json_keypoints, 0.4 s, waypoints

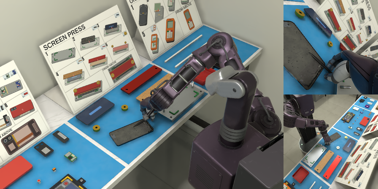R 491 -71 18, -1 -17 -99, 100 -1 0, 15, tips 12 25 105, 20 53 105, 5 52 105, -9 33 55, -18 33 50. Base. Camera -378 609 1105, 60 -45 -66, -59 -81 0
{"arm": {"points": [491.7, -50.4, 136.1, 473.4, -70.8, 17.9, 508.6, -71.0, 17.7], "thumb": [12.2, 24.9, 104.6], "index": [20.2, 52.9, 105.4], "middle": [5.0, 52.5, 105.3], "ring": [-8.6, 33.5, 55.5], "little": [-17.9, 32.8, 50.2]}, "base": [0.0, 0.0, 0.000]}

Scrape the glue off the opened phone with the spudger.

{"arm": {"points": [491.8, -50.4, 136.0, 481.0, -70.8, 17.9, 501.0, -71.0, 17.8], "thumb": [12.3, 32.9, 104.7], "index": [20.2, 44.3, 105.4], "middle": [5.0, 44.5, 105.3], "ring": [-8.7, 33.5, 55.5], "little": [-17.8, 32.9, 49.8]}}
